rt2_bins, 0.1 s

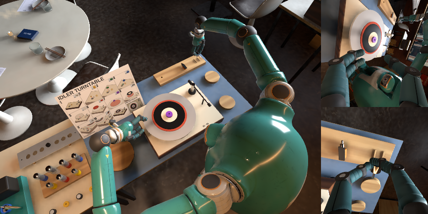R 580 -487 104, -1 -1 -100, -7 -100 1, 8, tips 0 -15 143, 12 -3 143, -12 23 147. L 430 188 281, -4 -77 -64, -2 -64 77, 44, tips 0 31 145, 12 -30 147, -12 -30 146. Base. Camera 112 384 1063, 35 -35 -87, -76 -65 -4

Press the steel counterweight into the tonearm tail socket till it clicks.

0 126 144 132 128 128 128 255 128 129 127 128 128 128 128 127 128 128 128 128 128 128 128 167 128 128 128 128 128 128 128 128 128 128 128 128
